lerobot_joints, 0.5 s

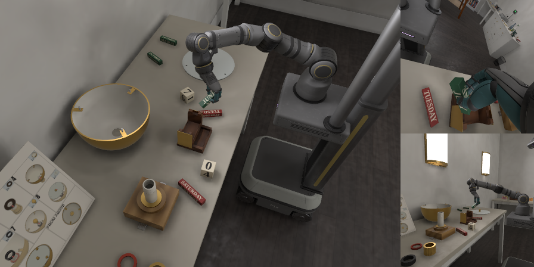R joints -7 68 83 46 -42 103 -86, 432 307 947, 11 -15 -98, -81 55 -18, 17, tips 13 25 104, 18 54 105, 3 54 105. Torso joints 467. Base. Camera 236 1097 1759, 17 -59 -79, -94 -34 5
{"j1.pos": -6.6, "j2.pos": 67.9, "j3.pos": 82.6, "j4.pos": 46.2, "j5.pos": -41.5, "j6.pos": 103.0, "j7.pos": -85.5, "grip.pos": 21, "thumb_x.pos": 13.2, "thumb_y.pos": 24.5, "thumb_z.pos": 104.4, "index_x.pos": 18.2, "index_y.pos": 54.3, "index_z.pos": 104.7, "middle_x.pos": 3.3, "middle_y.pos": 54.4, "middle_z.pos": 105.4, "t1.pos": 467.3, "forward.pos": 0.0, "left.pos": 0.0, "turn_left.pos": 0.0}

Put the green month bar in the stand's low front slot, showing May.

{"j1.pos": -5.8, "j2.pos": 68.1, "j3.pos": 86.3, "j4.pos": 53.4, "j5.pos": -43.9, "j6.pos": 95.0, "j7.pos": -103.2, "grip.pos": 3, "thumb_x.pos": 14.0, "thumb_y.pos": 38.0, "thumb_z.pos": 100.5, "index_x.pos": 17.8, "index_y.pos": 47.0, "index_z.pos": 102.3, "middle_x.pos": 4.3, "middle_y.pos": 47.4, "middle_z.pos": 102.4, "t1.pos": 467.3, "forward.pos": 0.0, "left.pos": -0.1, "turn_left.pos": 0.0}
